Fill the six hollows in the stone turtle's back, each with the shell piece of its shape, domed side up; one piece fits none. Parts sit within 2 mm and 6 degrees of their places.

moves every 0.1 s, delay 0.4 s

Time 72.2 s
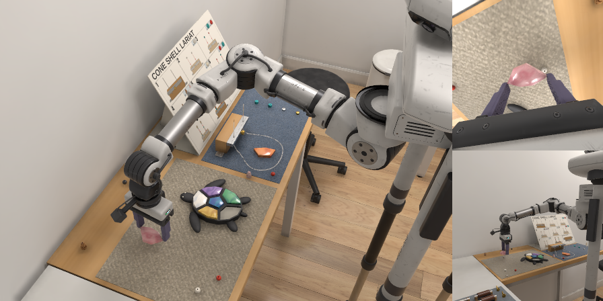C545 R456752431500600499429501570070e510668498

R538500515500542499500
R538500514500542499500e525488518
R538500514500542500500e526490517
R538501514500542500500e528503522
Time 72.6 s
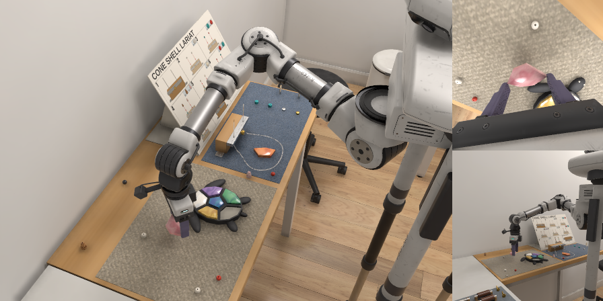C545 R470752436500600499476501597070e520661507

R535502514500539499500e527508521
R531504513500535499500e524503516
R525505510500528500500
R517507506500519500500
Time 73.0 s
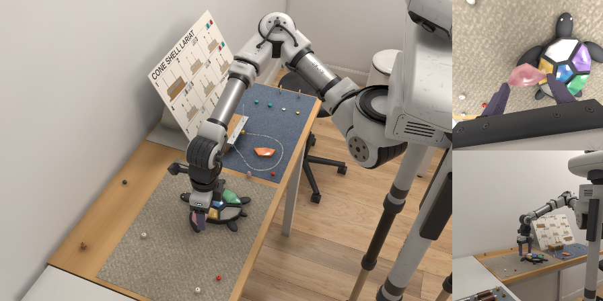C545 R489752443500600499545500590070e531659515

R509507503500510499500
R503505502
hold
hold
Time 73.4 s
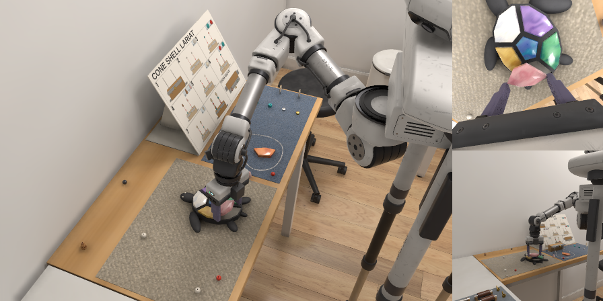C545 R499754447500600499576500566070e540659520

hold
R501503500
R501505500
R501506500
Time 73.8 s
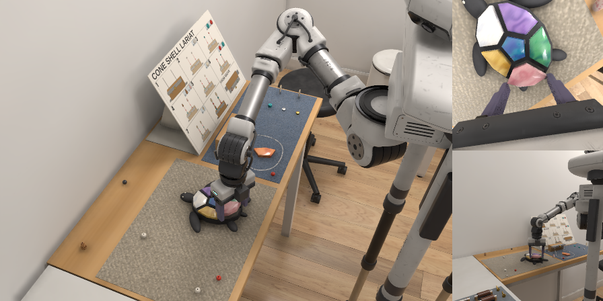C545 R501755447501600499579499561070e540660520

R500506500
R500505500
R500503500
R500502500
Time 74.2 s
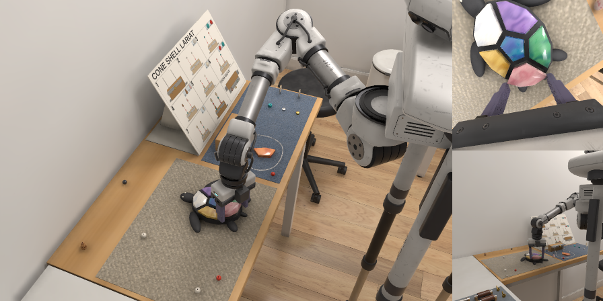C545 R501757447501600499579499561070e539661520

R500503500
R500503500
R500503500
hold
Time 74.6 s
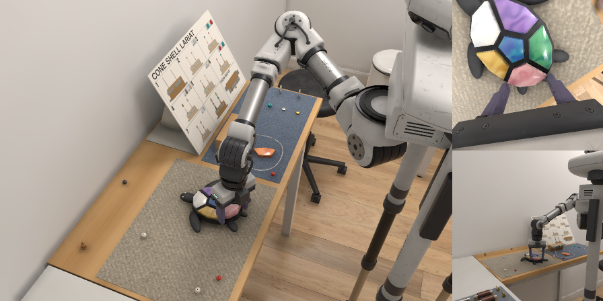C545 R501759447501600499579499561070e539662520

hold
hold
R500500500500500500510
R500500500500500500507
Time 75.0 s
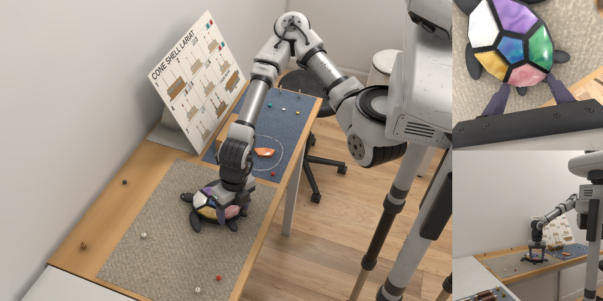C545 R501760447501600499579499561070e538663520

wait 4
R500496500
R500489500
R501477500
R501463500e515488504
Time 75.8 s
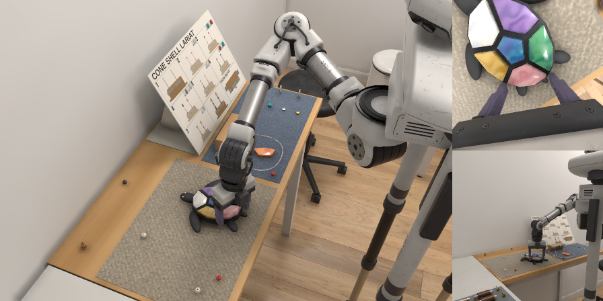C545 R501760447501600499579499561077e538663520

R501454500e518493507
R501452500e518491506
R501460500e513489502
R500474500e507496502
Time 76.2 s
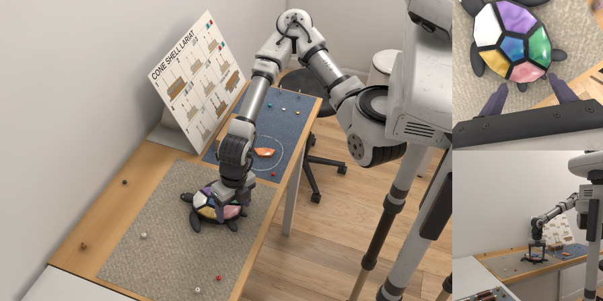C545 R501750447501600499579500561077e542658521

R500487500500500500500e503502502
hold
hold
R500500500
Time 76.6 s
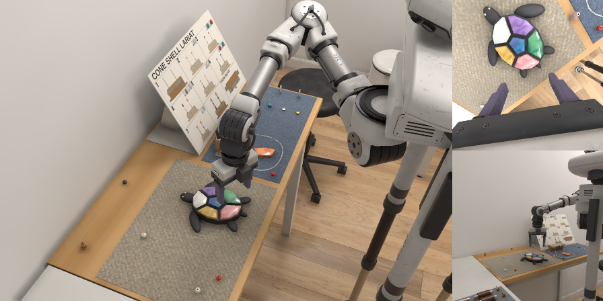C545 R501734447501600499579500561077e548655522

hold
hold
hold
hold
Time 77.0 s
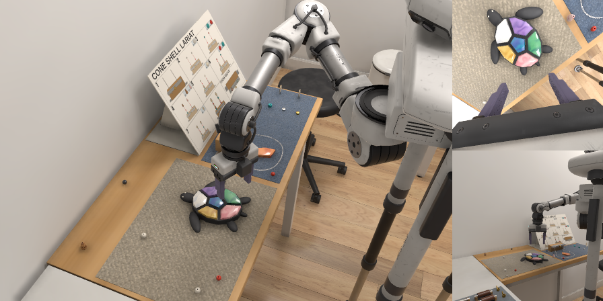C545 R501732447501600499579500561077e548656523

hold
hold
hold
hold
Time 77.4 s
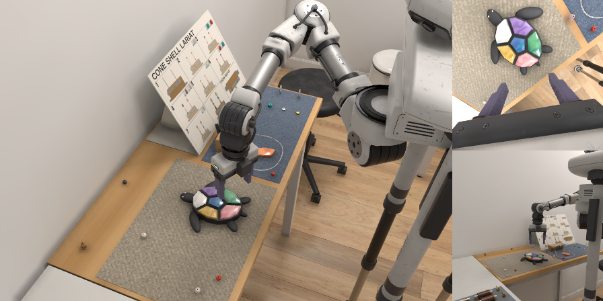C545 R501732447501600499579500561077e548656523

hold
hold
hold
hold
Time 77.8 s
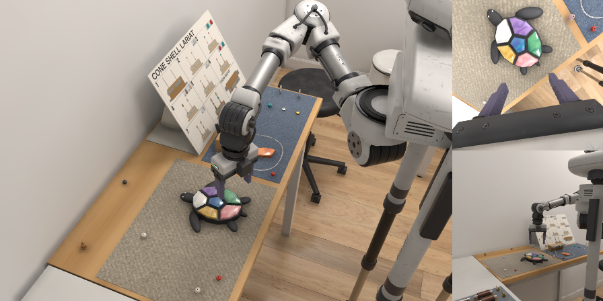C545 R501732447501600499579500561077e548656523

done
